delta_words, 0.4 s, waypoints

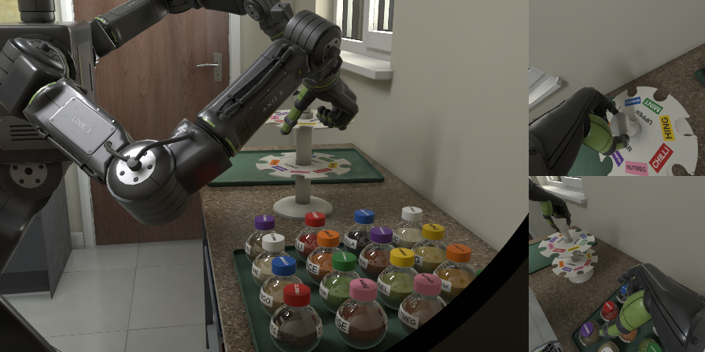R 81 194 944, -33 82 47, 83 1 56, 59, tips 15 -4 125, 15 97 125, 6 44 74, -10 40 66, -21 39 59. L 97 184 1313, 0 100 0, -93 0 -37, 23, tips 15 -20 124, 15 -72 125, 6 -43 67, -10 -40 60, -21 -40 54. Base. Camera 489, 0 29 96, 100 0 0

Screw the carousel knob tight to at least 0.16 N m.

R away 1 open 1t500500500i500500500m500500500r500500500l501500499 L right 1 down 1 near 1 cw 44 close 15t502473492i504529490m500499496r500499498l500499498 B500500500
